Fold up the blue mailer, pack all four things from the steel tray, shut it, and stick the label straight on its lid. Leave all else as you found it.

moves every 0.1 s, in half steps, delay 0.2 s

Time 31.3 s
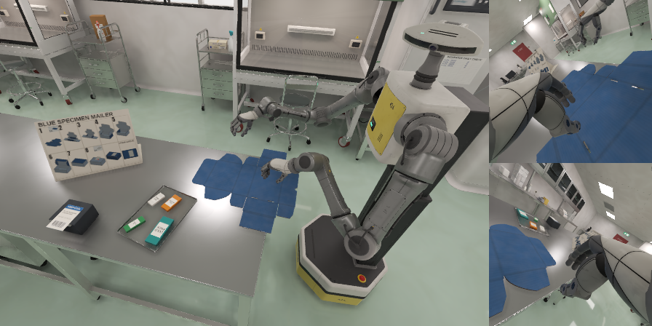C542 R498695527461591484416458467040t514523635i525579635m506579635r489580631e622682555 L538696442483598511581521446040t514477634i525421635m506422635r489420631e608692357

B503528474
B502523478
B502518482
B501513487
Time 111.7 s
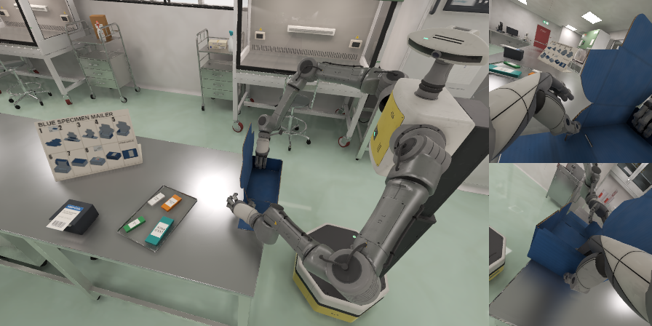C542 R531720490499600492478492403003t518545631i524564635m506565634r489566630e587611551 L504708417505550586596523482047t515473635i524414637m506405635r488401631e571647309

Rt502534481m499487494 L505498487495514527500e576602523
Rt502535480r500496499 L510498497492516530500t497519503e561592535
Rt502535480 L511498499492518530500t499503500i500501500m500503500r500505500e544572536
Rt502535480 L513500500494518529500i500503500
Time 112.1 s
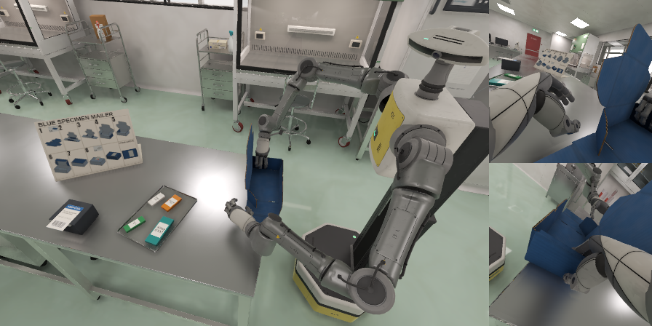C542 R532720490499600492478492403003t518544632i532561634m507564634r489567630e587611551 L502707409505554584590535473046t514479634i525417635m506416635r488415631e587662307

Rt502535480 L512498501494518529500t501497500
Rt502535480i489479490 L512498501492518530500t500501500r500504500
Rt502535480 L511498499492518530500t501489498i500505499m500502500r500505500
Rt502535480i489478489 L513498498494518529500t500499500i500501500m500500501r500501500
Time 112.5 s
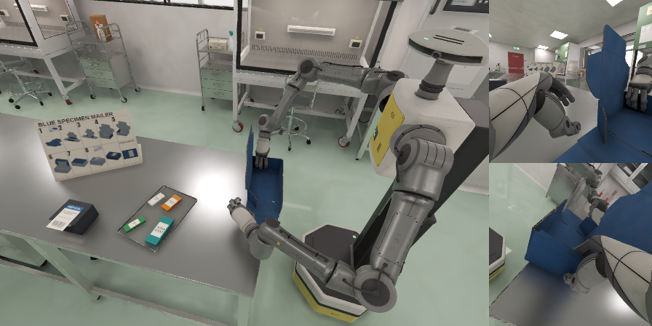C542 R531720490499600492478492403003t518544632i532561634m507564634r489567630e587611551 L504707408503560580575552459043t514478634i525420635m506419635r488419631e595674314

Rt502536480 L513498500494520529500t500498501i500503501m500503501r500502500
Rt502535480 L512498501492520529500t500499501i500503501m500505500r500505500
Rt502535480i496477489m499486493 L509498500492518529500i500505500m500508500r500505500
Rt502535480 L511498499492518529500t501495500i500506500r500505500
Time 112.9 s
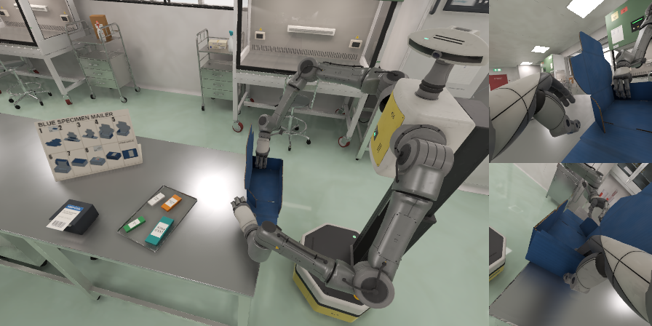C542 R532720490499600492478492403003t518544632i525562635m507564634r489567631e587611551 L507707408500564577555564446037t514475634i525423636m506421636r488423631e597679318

Rt502534481i498477489r500495499 L513498498492520530500t501496500i500506500m500505500r500505500
Rt502534481i499478490 L513498500492520530500t501496500i500506500m500506500r500505500
Rt501534481 L512498501492518529500t501496500i500506500m500506500r500505500
R505504502t501534481i494477489r500495498 L511498499492518529500t501496500i500505500m500506500r500505500
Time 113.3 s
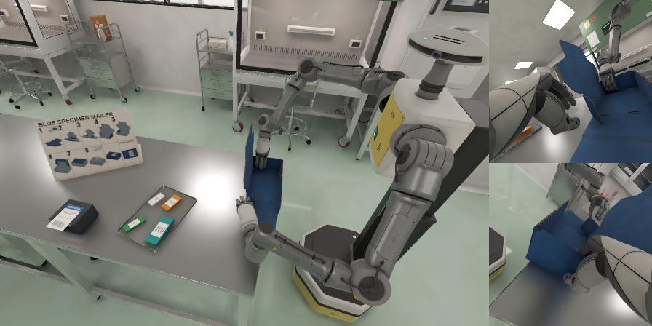C542 R532720490499600492478492403003t518544632i524562635m507564634r489566631e587611551 L509708407495568573531570436024t515470634i525430636m506429636r489430631e596680320

Rt501535481i489478489 L511498499495514522500t501496500
Rt501535480 L507498501498508510500t501496500
Rt501535481i495478489 Lt500495499i500504499m500502499
Rt501535481i499478490 Lt500499500i500501500m500501500
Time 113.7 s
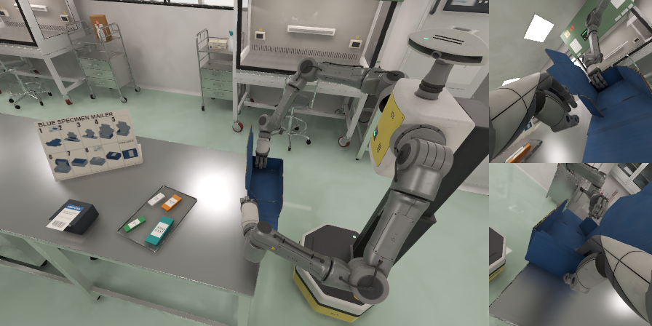C542 R532720490499600492478492403003t518543632i523562635m507564634r489566631e587611551 L511708407490570570510571430013t516465634i525436636m506436636r489435631e595681321

Rt501535481 Lt500499500
Rt501535481i493478489 Lm500499500
Rt501535480i491478488 L503498501i500499500
Rt501535481 L504498500
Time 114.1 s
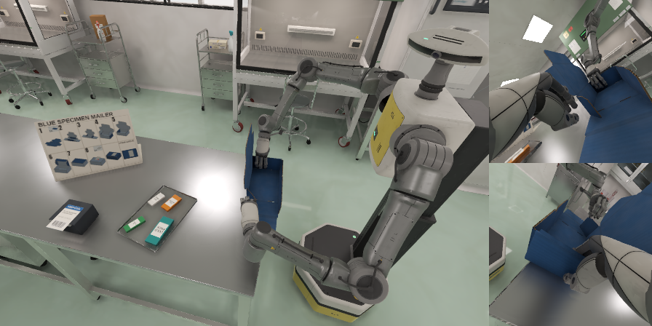C542 R532720490499600492478492403003t518543632i530561635m507563634r489566630e587611551 L511708407490570570510571430009t516463634i525437636m506437635r489436631e595680322

Rt501535481i499479490
Rt500535481
Rt500535481
Rt500535481m499487493
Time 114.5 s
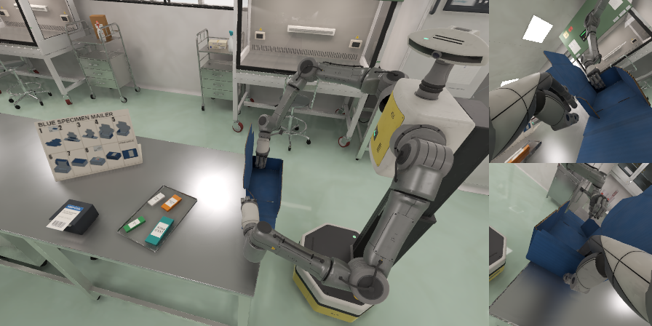C542 R532720490499600492478492403003t518543632i519562634m507563634r489565630e587611551 L511708407490571570510571430010t516462634i525436636m506436635r489436631e595680321

Rt500535481 L503502507t500499500i500502500m500501500r500502500
Rt499535481m499486493 L510520535500496500500t501496500i500505500m500505500r500505500e501510515
Rt499535481 L517536563501494502500i500506500r500505500e504522531
Rt499534481 L525532575505502502500t501496500i500506500m500505500r500505500e501530544
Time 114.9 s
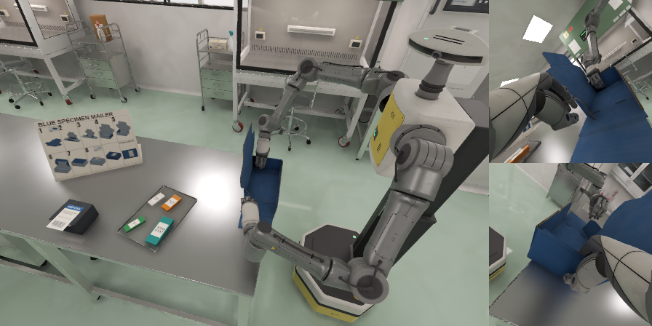C542 R532720490499600493478492403003t518543632i519562634m506563634r489564630e587611551 L511709408490570570510571430008t517462634i525437636m506437635r489437631e595681322

Rt498534481 L533518573507510501500t500497500i500505499m500505500r500505500e496526542
Rt498534481 L541508571496508500500t500497500m500504500
Rt497534481r500498500 L545500570481504498500t501497500i500501500
Rt497534481m500486492 L544496568477500498500t501491497i499506498m500501499r500504500
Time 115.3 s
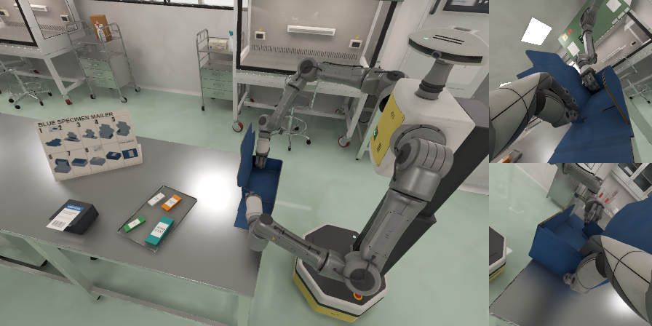C542 R532720490499600492478492403003t518543632i518562634m506563634r489563630e587611551 L517715424492568572508573432000t517457634i525445635m506444635r489444632e596686329

Rt497534481i503478490 L535494568477496498500t503475489i496515494m500506497r500500499
Rt496534481r500497499 L516494557476488496500t505462478i494523488m499511494r500499500
Rt496534481 L498494543476480496500t506459475i494526486m499512494
Rt496534481i499479490 L482492536476478496500t505461475i495527485
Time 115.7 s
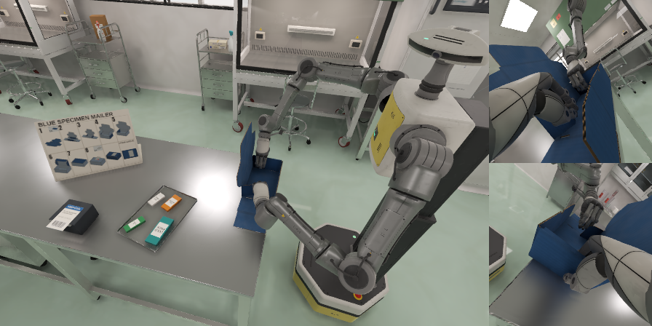C542 R532720490499600493478492403003t518543632i521562634m506562633r489563630e587611551 L525715438493580559511560421000t518453633i523444636m506447634r489447631e593684329

Rt495534482 L470492530476480496500t505465477m500505497
Rt495534482i501478490 L477494518484488499500t504466477i492528485
Rt495533482i504477489m500487493r500498500 Lt504466478
Rt494533482r500498500 Lt504466478
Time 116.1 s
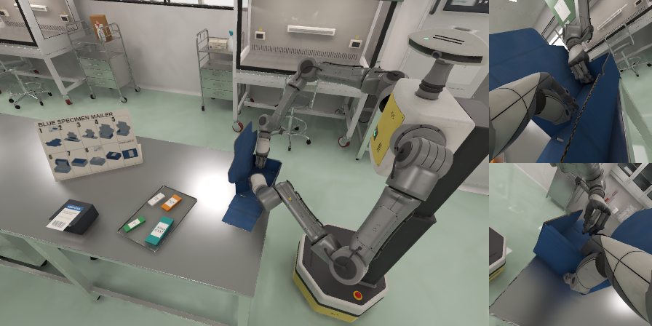C542 R532720490499600492478492403002t518544632i517563634m505562633r489561629e587611551 L520714445489589544524545414000t519447631i526442636m505457629r488445631e589686335

Rt494532482i499476489 Lt504466478
Rt494532482r500498499 Lt504467478
Rt494532482i497477490 Lt504467478
Rt495534482i494480491m500488494r500497499 L500500500t504467478
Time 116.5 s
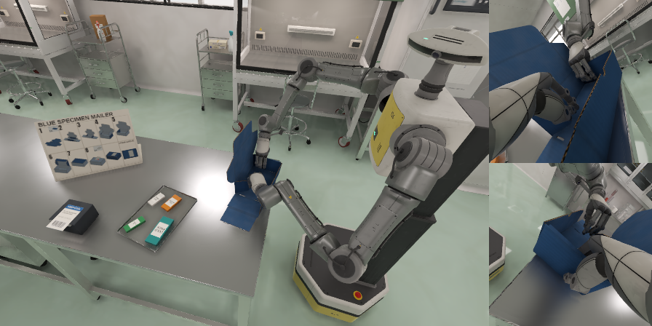C542 R532720490499600492477492403003t518544632i526563635m506561633r489560630e588611551 L520714444488590542525544414000t519446631i527442636m505457629r488445631e589687337

Rt495535482i492482492 Lt504467478
Rt495535481m500489494 Lt504467478
Rt495534482i496479491 Lt504467478
Rt495534482 Lt504467478
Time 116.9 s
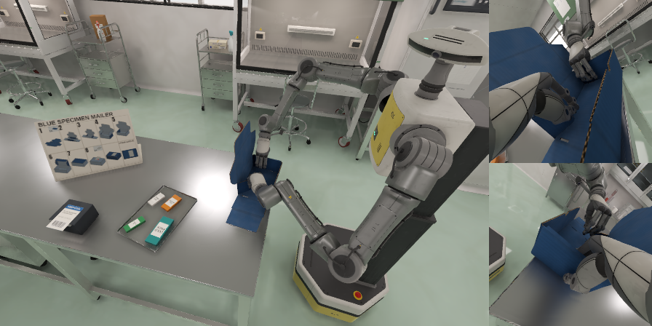C542 R532720490499600492477492403003t518543632i526563635m506561633r489560630e588611551 L519714444488590542525544414000t519446631i527442636m505457629r488445631e589687337

Rt495534482 Lt504467478
Rt495534482 L517490494505504502500t504467478
Rt495534481 L542472482516510506500t504467478
Rt495534481i493479490 L549450472518512505500t504467478
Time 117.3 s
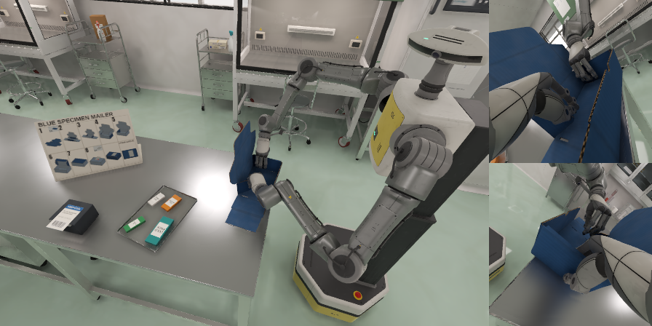C542 R532720490499600492477492403003t518543632i529563635m507561633r489560630e587611551 L520714444488590543524545414000t519446631i527442636m505457629r488445631e589687337

Rt495534482 L534432466512508501500t504467478
Rt495534482 L526434490502500499500t504467478
Rt495534481i492479490r500496499 L530450539494490496500t504467478
R503504501t495534481 L538464579491482495500t504467478e523564598
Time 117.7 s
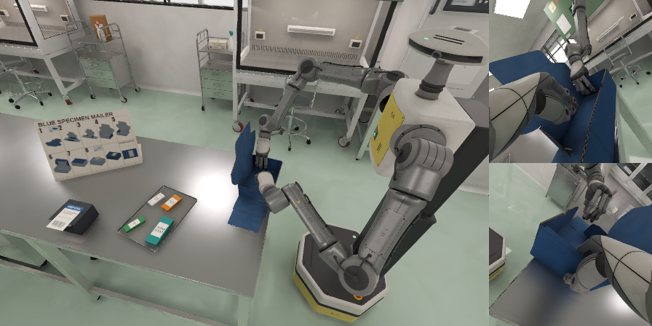C542 R532720490499600492477492403003t517543632i530563635m507561633r489560630e588611551 L528703439488585552518553417000t519446631i527442636m505457629r488445631e592682326

Rt495534481 L542468597489480496500t504467478e528570627
R501506502t495534482i495478490r501495498 L543470599490478498500t504467478e525560639
Rt495533482 L542472602490478498500t504467478e523548644
Rt495533482 L533478577490484498500t504467478e515528615
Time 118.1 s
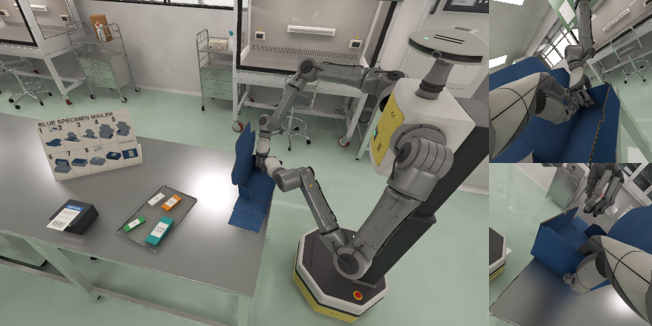C542 R532720490499600492478492403003t518543632i525563635m507562633r488561630e587611551 L536695455485588544530547417000t519446631i527442636m505457629r488445631e597693343

Rt495534482r500495498 L516486539496492500500t504467478e505510557
Rt495533482 Lt504467478
Rt495533482i502478490 Lt504467478
Rt495534482 L501500497t504467478
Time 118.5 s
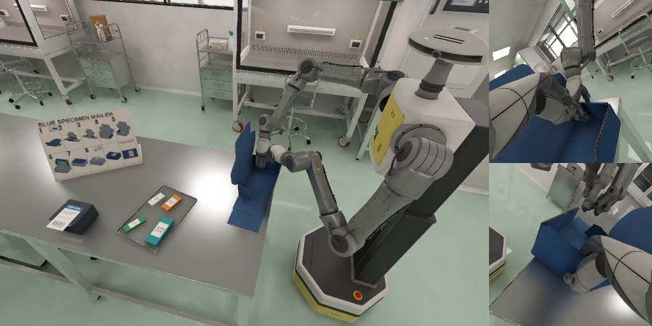C542 R532720490499600492478492403003t518543632i519563634m506562633r489560630e587611551 L541692468482591538538542418000t519446631i527442636m505457629r488445631e600699365

Rt495534482 L502500499t504467478
Rt495534482 Lt502473484i493522490
Rt495534482 Lt504468481i497509496m500495503r500499500
Rt495534482 Lt506461478i502473503m501469513r500487504
Rt495534482 Lt508457476i502435493m499430513r497452504
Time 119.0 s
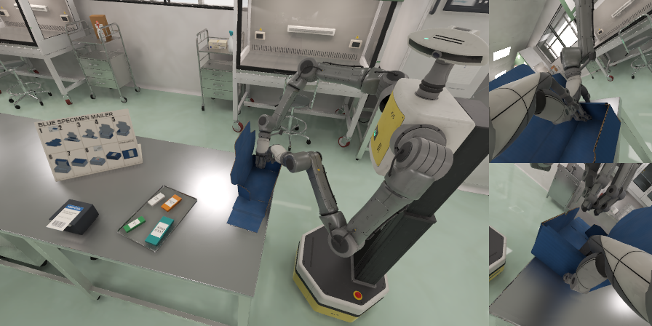C542 R532720490499600492478492403003t518543632i520563634m506562633r489560630e587611551 L541692468482591538538542418000t519446631i527442636m505457629r488445631e601700365

Rt495534482 Lt508465478i503420471m501401489r495420488
Rt495534482 Lt505479484i499441468m500415469r494421472
Rt495534482 Lt502492493i497473480m500456474r496456476
Rt495534482r500495498 Lt501496496i497491492m500486488r498485487
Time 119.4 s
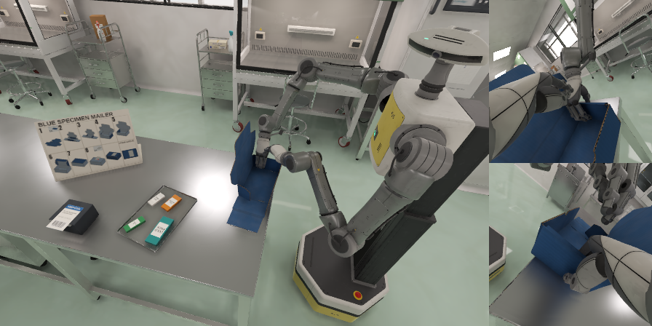C542 R532720490499600492478492403003t518543632i520562634m506562633r489560630e587611551 L541692468482591539538542418010t528406611i532376630m505384642r486394635e601700365

Rt495534482 Lt500501499i494509509m499503502r499496496
Rt495534482i502477490 Lt498512501i489541526m499547521r501523514
Rt495534482 Lt495531496i489575528m500596503r504573517
Rt495534481 Lt493548488i495582513m502599461r507601480
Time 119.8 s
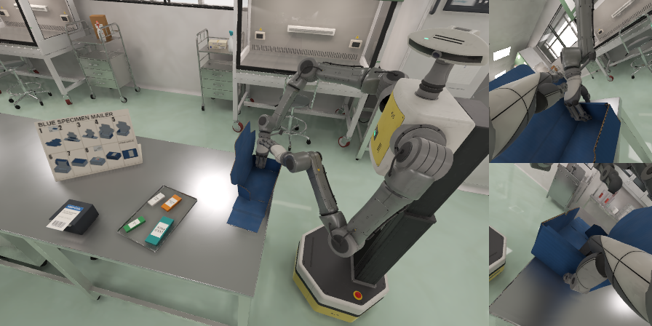C542 R532720490499600492478492403003t518543632i520562634m506562633r489560630e587611551 L541692468482591539538543418036t530398603i528350611m505340616r481348610e601700365

Rt495534482i502477489r500494498 Lt495539485i501561499m502556448r506575444
Rt495534482 Lt498522485i503532495m502516465
Rt495534482i500478490 Lt500506494i501508498
Rt494534481i496483492r500494497 Lt500502498m500501496r500500495
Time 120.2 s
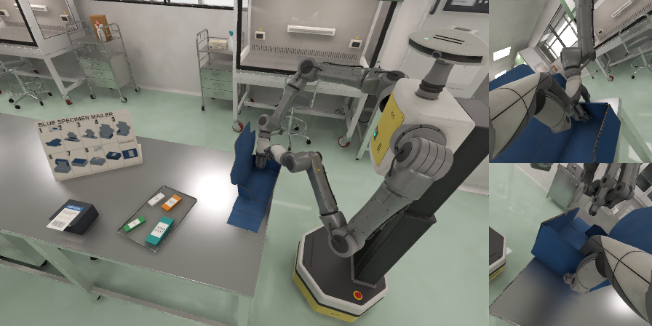C542 R532720490499600492478492403003t518543632i521562635m506562633r489560630e587611551 L541692468482591539538542418000t523444594i517438637m506451592r488453595e601700365

Rt494532483i495486494m499490495 Lt500502499i500501500m500500498r500500498
Rt492525488i496489496m499492496r500495498
Rt491517493i499491497m500494497r500496498 Li500502500
Rt493510497i499494498m500496499r500497499
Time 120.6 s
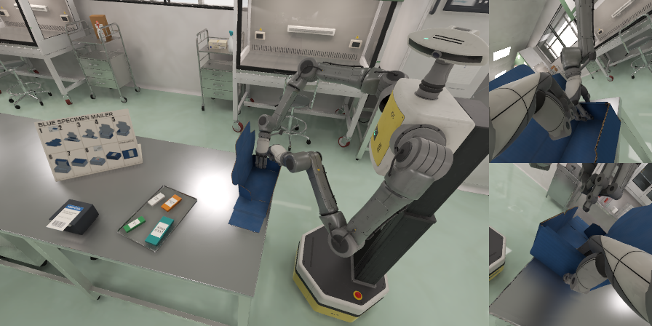C542 R532720490498600492478492403003t518543632i525563635m507562633r489560630e587611551 L541692468482591538538542418000t523451588i519447635m506453581r489457572e601700365

Rt494505499i499496499m500499500r500498499
Rt495504499i499497499m500500501r500499499
Rt496503499i499498499m500501501r500499500
Rt496502500r500501500
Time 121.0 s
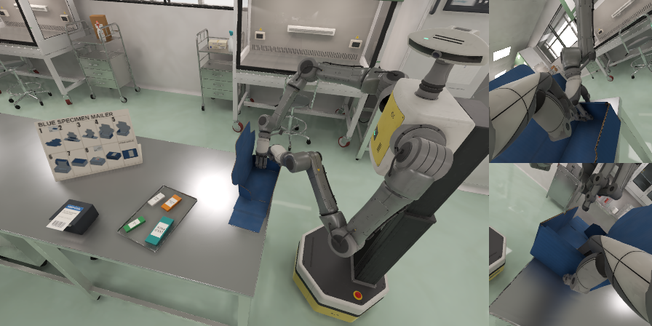C542 R532720490499600492478492403005t517541633i525563635m506562633r489560630e587611551 L541692468482591539538542418000t522452587i519450634m507453580r489457571e601700365

Rt497501500i500499500 L502500504
Rt497501500 L498508532500508500500
Rt497501500i500498500r500501500 L494520565500518500500
Rt497502499r500502501 L493526572500520500500
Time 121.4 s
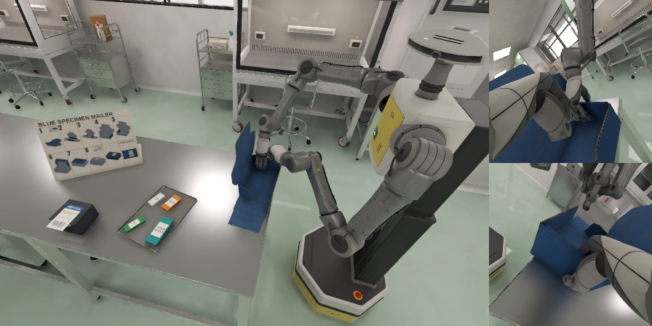C542 R532721490499600492478492403007t517540633i525564635m507563634r489562630e587612551 L541692468482591539538542418000t522452587i519450634m507453580r489457571e601700365

Rt498502499r500502501 L496530562500516500500
Rt498502499 L503530539500508500500
Rt498501499 L506528517e497498504
Rt498501499 L504524505e498498492
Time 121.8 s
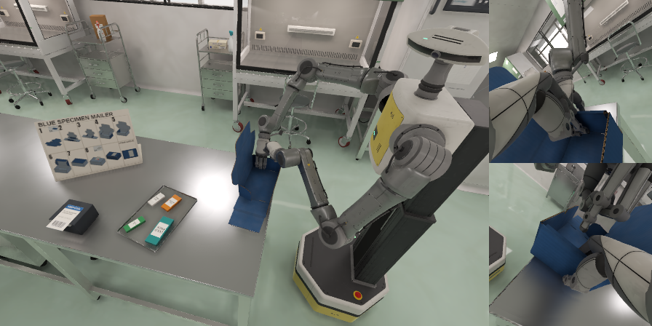C542 R532721490499600492478492403007t517540633i525564636m506563634r489563631e587612551 L539698482488591540528542413000t522452587i519450634m507453580r489457571e592697372

Rt498502500 L502522499
Rt498502500m500500501 L501520497
Rt498502500 L501524497
Rt498502499 L500532500i500498501
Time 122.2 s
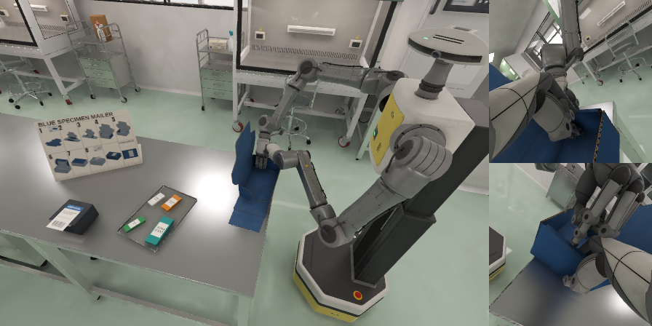C542 R532721490499600492478492403008t517540633i525564636m506563634r489564631e587612551 L540703485488591540527542413000t522452587i519450634m507453580r489457571e592697371

Rt498503500m500499500 L500540500
Rt498503499
Rt498503499 L496540500i500503499
Rt498504499i500498500m500499500 L493538499
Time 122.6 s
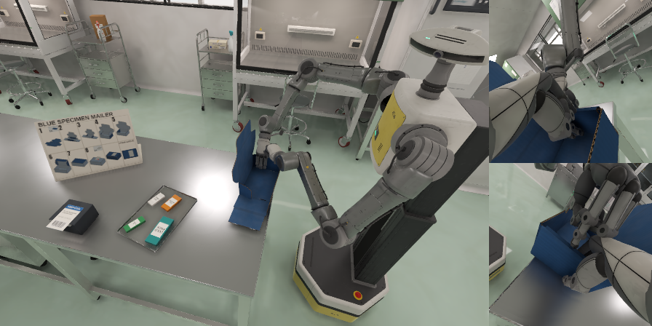C542 R532721490499600492478492403008t517539634i525563635m507563635r489564631e587612551 L541703485487590542526544414000t522452587i518445635m507453580r489457571e593697371

Rt498504499
Rt498504499 L493534499i500506498
Rt498504499 L493516499
Rt498505499 L493494499
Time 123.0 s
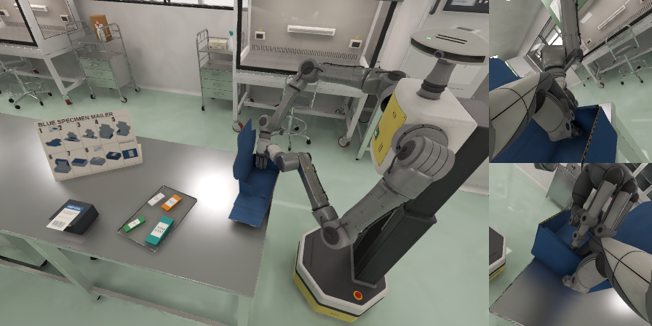C542 R532721490499600492478492403007t517539634i525563636m506562635r489564631e587612551 L541703485487589543526545415000t522452587i518442636m507453580r489457571e593697370

Rt498505499 L496472500i501509497
R502498499t498504499 L503452496i500505498
Rt498503499 L502450468i500501500
Rt498503499 L497464435i500498501
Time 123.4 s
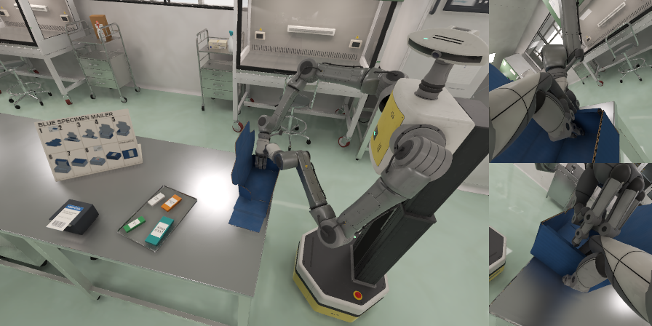C542 R531721490499600492478492403007t517540634i525563636m507562635r489564631e587612551 L539701485488591541527542413000t522452587i519449634m507453580r489457571e591697371

Rt498503499 L494472419i500498501
Rt498504498 L492476419e495488434
Rt498504498 L495484447i500499500
Rt498504499 L499492480
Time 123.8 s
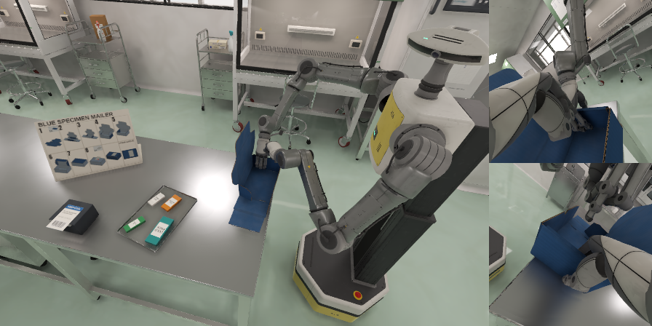C542 R532721490499600492478492403007t517540634i525563636m507563635r489564631e587612551 L539693474487591540527542413000t522452587i519449634m507453580r489457571e589695362

Rt498504499
Rt498504499 Li499498501
Rt498507498i499497499 L503500496i499498501
R507498497501498502500t500520492i498489496m500495498r500498500 L506500475503500501500
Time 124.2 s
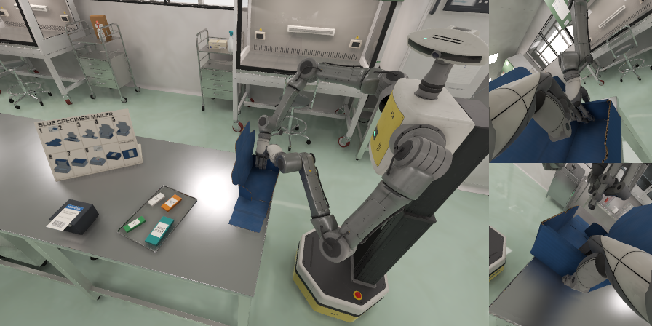C542 R532721490499600492478492403007t517540634i525563636m507563635r489564631e587612551 L538691467488591540527542413000t522453587i519451634m507453580r489457571e589693357

R511498495501496502500t502534483i497480492m499490496r500496499 L509498449
R513498494502496499500t504542476i496474488m499487494r500495498 L510498438504498503500
R512498492502496499500t504540476r500495498 L509498436505498502500
R514498491500496500500t503540476i495474487m500487494 L509500436
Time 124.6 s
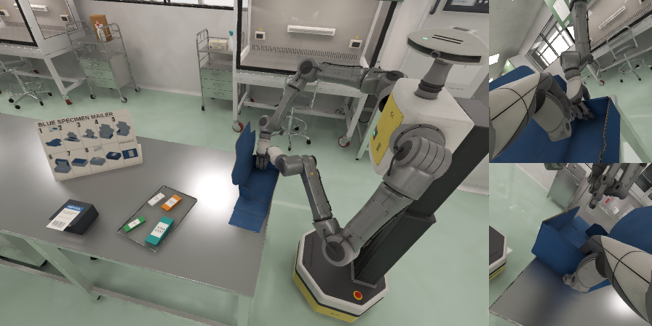C542 R533721490498600493479492402004t517543633i525563636m506562635r489562631e588612551 L539691462487590541527543414000t522452587i519449634m507453580r489457571e591693351

R513498494500496500500t503540476i496473487r500497499 L509500436504500500500
R513498496500496500500t503540476 L508500438505498502500
R513498496500496500500t503540476 L508498438505498502500e535484443
R513498494500496500500t503540476 L510500438
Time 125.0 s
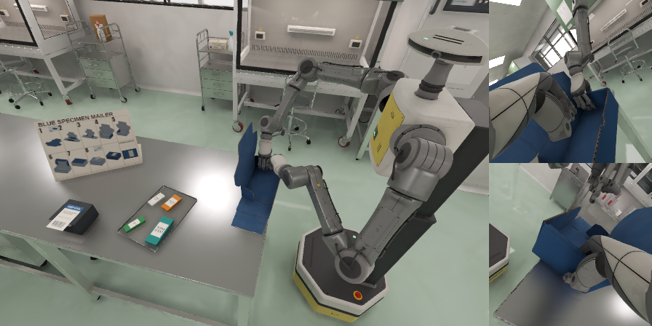C542 R535721488499600493482493402003t517543633i526563636m507562635r489561630e588611551 L540690448486589544527546416000t522452587i519449634m507453580r489457571e597691337

R513498494500496500500t503540476 L512500441503498501500
R509498496t503540476 L506500462
R506498499500498500500t503540476 L503498488502500499500
R503498501t502540476
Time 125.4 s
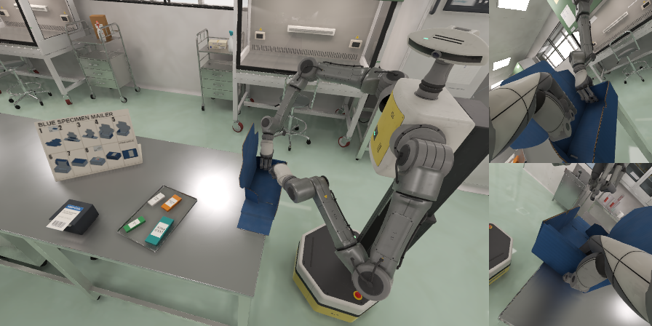C542 R538721487499600493485493401003t517544633i525563636m507562635r489561630e588611552 L542690434484587546528549418000t522452587i519449634m507453580r489457571e606686323

Rt502540476 L501500502
Rt502540476
Rt502540476
Rt502540476
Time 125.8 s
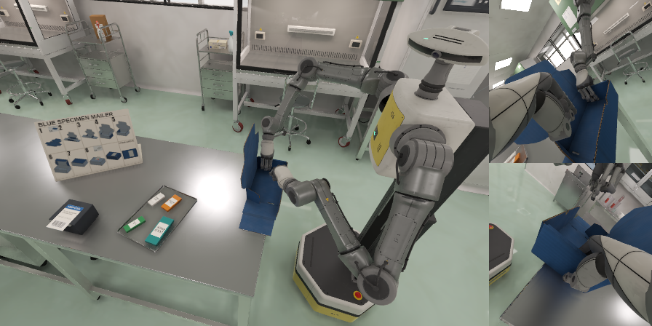C542 R538721487499600493485493401003t517543633i525563636m507562635r489561630e588611552 L542690433484587547528550418000t522452587i519449634m507453580r489457571e606685322

R504496498t502540476 L504498498
Rt502540476r500497499
R503498501t502540476
Rt502540476
Rt501540476
Rt501540476 Lt500500501i500497501
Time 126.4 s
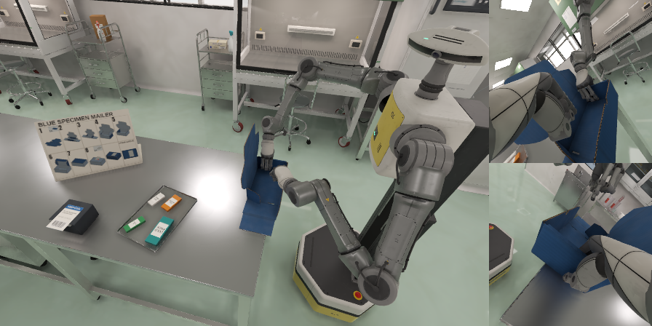C542 R538721487499600493485493401003t517544633i525563636m507562635r489561630e588610552 L542690432484587547528550418000t522452587i519449634m507453580r489457571e606685321

Rt501540476 Lt498501515i498484504m499499510r500501504
Rt501540476 Lt494516539i498466505m499490532r500500523
Rt501540476 Lt489545544i503452502m499460550r498474552
Rt501540476 Lt489550528i506462498m501445541r498445554
Rt501540476i495473486 Lt493537507i504478497m501453519r499434531
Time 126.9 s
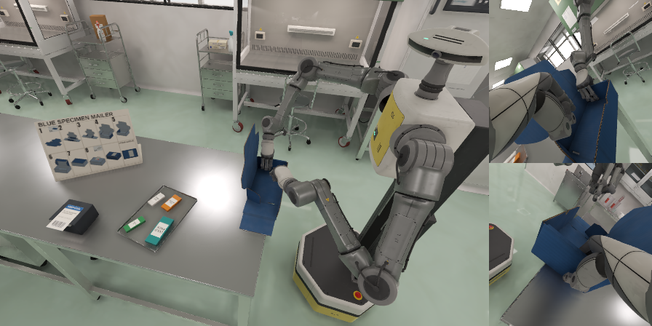C542 R538721487499600493485493401003t517544633i525563636m507562635r489561630e588610552 L542690432484587547528550418000t520455607i517432638m506452595r489459580e606685321

Rt501540476 Lt497518498i504486497r502455506
Rt501540476 Lt499508498i503490497m500487499
Rt501540476
Rt499524489i497484494m499493497r500498500 Lt501496501i501499500m500505500r500502499
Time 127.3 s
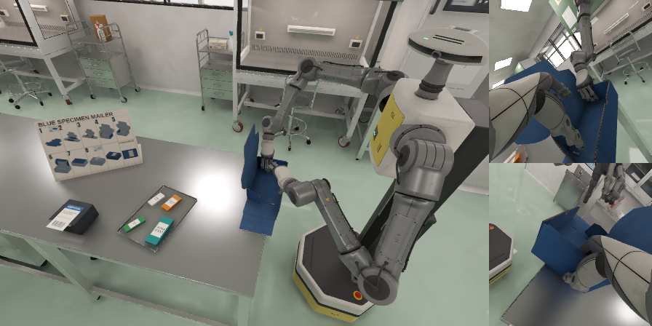C542 R538721487499600493485493401003t517543633i525563636m507562635r489561630e588611552 L542690432484587547528550418096t509506634i523394637m506395636r488393633e606685321

Rt500502500i500498500m500499500r500499500 Lt501492500i500502499m500512500r500507500
Rt500499500i500501500m500501500r500501500 Lt502490500i500506499m500512500r500509500
Lt502490500i500509499m500505500r500510500
Rt500500499i500501499m500501499r500502500 Lt501494500i500509500m500505500r500510500
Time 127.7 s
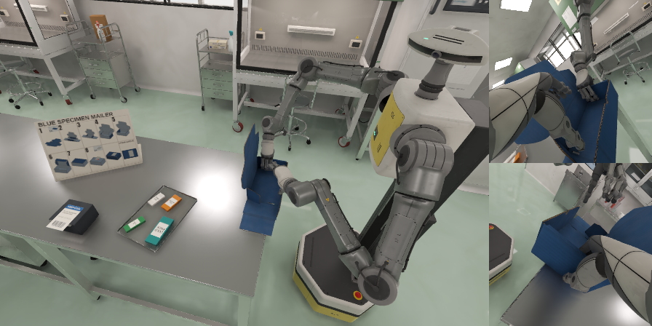C542 R538721487499600493485493401005t517542633i525564636m507562636r489561631e588611552 L542690432484587547528550418094t510505634i525392636m506397635r489391631e606685321

Lt501495500i500505500m500505500r500505500
Rt500497500i500504500m500505500r500505500 Lt501496500i500505500r500505500
Rt499491500i500508500m500507500r500508500 Lt500491500i500505500
Rt498487500i499510499m500509500r500511500 Lt500499500i500501500r500501500
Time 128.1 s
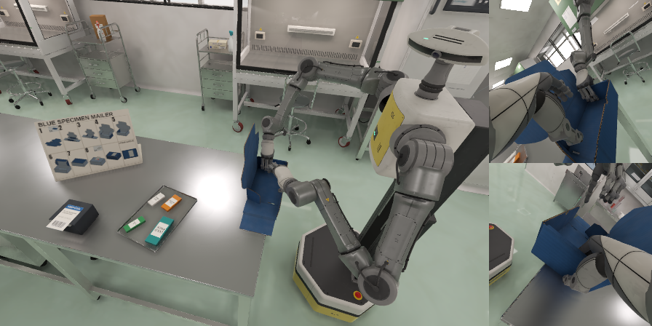C542 R538721487499600493485493401008t517540633i525566636m507564635r489563631e588610552 L542690432484587547528550418074t511495634i525403636m506405635r489403631e606685321

Rt498488501i500508500m500509500r500511501 Lt500501500i501500500r499500500
Ri500504500m499505500r500506500 Li500499500
Ri500501500
hold
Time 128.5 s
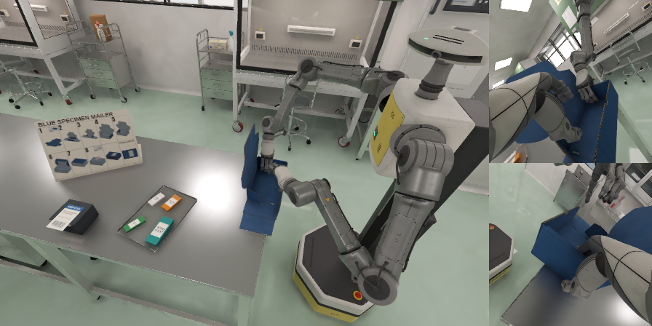C542 R538721487499600493485493401031t515528634i525576635m507574635r489575631e588610552 L542690432484587547528550418068t512491634i525406635m506407635r489405631e606685321

Lr501500500
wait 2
R504452494500508500500t500499500i500501500m500502500r500501500 L502502463505504502500t501497500i500503500m500503500r500503500
R504408489500516500500 L503508428511508504500t501495500i500505500m500505500r500505500
R504400476502520499500t499496500i500504500m500505500r500504500 L508512410513508505500m500505500r500505500e527414398
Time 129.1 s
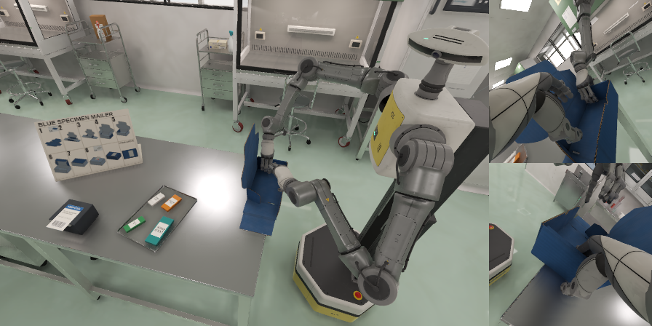C542 R538720487499600493485493401035t514525634i525577635m506576635r489577631e588610552 L542690432484586548528550418069t512492634i525406635m506407635r489406631e606685321

R503420461502520499500t500499500i500501500m500501500r500501500 L512520410513504505500t501495500i500505500m500505500r500505500e528408406
R497450439504522498500t499496500i500504500m500503500r500504500 L522536412512496503500t501496500i500505500m500505500r500505500e537410420
R491480422507522497500t500499500i500501500m500501500r500501500 L530550415510492502500t501496500i500505500m500505500r500505500e549424436
R491500418507520497500t499496500i500504500m500504500r500504500 L532558423508492503500t501496500i500505500m500505500r500505500e564466467
